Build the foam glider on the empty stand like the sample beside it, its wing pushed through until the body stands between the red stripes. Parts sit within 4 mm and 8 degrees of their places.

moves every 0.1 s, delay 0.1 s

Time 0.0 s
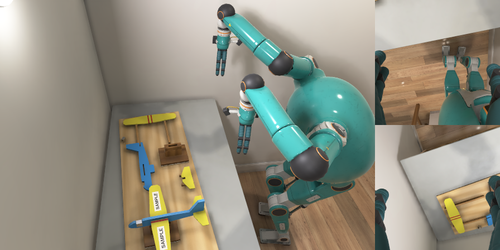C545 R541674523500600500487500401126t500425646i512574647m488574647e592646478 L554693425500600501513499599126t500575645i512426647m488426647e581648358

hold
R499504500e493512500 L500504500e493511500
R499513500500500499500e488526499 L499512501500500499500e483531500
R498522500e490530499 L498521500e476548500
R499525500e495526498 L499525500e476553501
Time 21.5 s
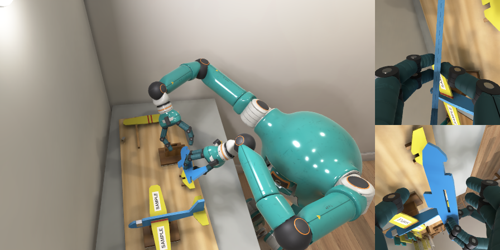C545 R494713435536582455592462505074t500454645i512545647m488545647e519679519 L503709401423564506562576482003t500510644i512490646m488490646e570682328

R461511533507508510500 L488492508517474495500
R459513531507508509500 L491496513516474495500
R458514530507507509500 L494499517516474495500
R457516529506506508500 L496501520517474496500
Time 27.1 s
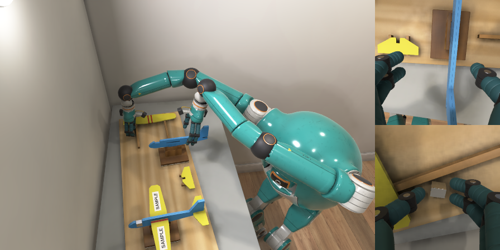C545 R433751490499600499492499400031t500475645i512524647m488523647e506682504 L502713447472596491478503598096t500557646i512444647m488444648e567680401

L501511461504500489500i500488499m500488499
L501525463503500489500e486515460
L501534467503500489500t500501500e488520466
L502539472502500491500e490527469
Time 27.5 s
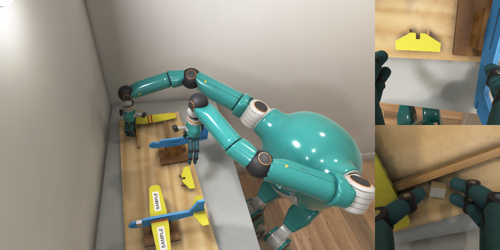C545 R433751490499600499492499400031t500475645i512524647m488523647e506682504 L503720431488599496479501598126t500573646i512429647m488428646e560683385

L502541477502500493500e492530474
L501538483502500495500
R500501500 L500532487501500496500
L500523493500500497500
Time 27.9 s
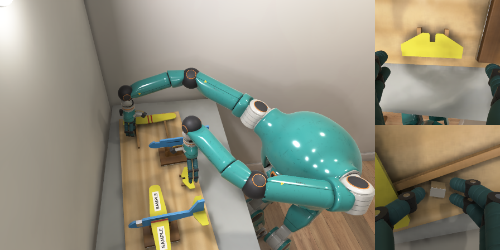C545 R433751490499600499492499400031t500475645i512524647m488523647e506682504 L503738421498600500479500598126t500574646i512428647m488428646e557695373

L500515496
hold
L500502499
hold
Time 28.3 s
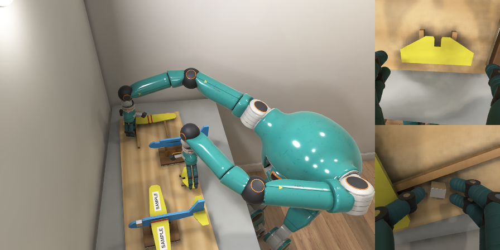C545 R433751490499600499492499400031t500475645i512524647m488523647e506682504 L504743420500600499479501598126t500574646i512428647m488428646e557699370

hold
R500502500500499500500t500508500i500495500m500494500 L500507500501500500500t500498501i500501501m500502501
R500503499t500510500 L500514500t500494502i500505502m500505502
R500502499500499500500t500505500i500495500m500494500 L500516499t500499500i500501500m500501500
Rt500505500i500495500m500494500 L500515500t500495501i500504501m500504501
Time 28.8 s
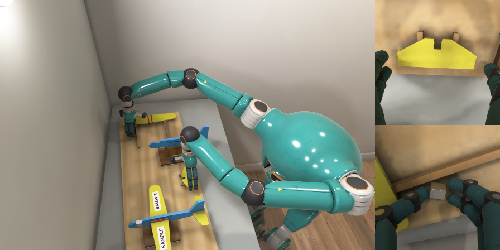C545 R433752489499600499493499400020t500482645i512520647m488519647e506682504 L503747419500600500479500598123t500571647i512430648m488430648e556701370

Ri500495500 L500511500t500492502i500506501m500506501
Rt500502499i500498499m500498499 L500507500t500490503i500508502m500508502
Rt500506498i500497499m500495498 L500503500t500502499i500498499m500499499
Rt500509496i500495497m500492496 Lt500506497m500496498
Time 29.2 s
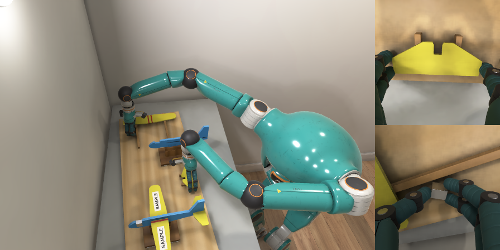C545 R433752490499600499493499400015t500484645i512516646m488516647e506682504 L504751419500600500479500598113t500565648i512435648m488435648e557704369

R500497500t500510496i500494498m500491497 Lt500507497i500495498m500495498
R500491499i500494498m500490496 Lt500504498
R500482497 Lt500501500m500499500
R501476495m500489496 Li500500499
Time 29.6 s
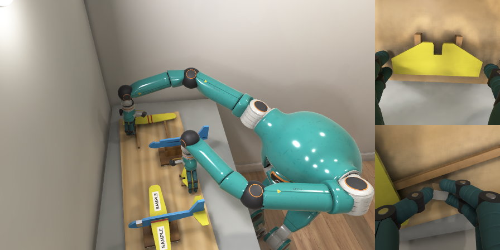C545 R433749489499600499493499400009t500487644i512510644m488517647e507681504 L504751419500600500479500598124t500571645i512430647m488430646e557704369

R508474492 Lt500499500i500501500
R518477490
R532487492
R541498495
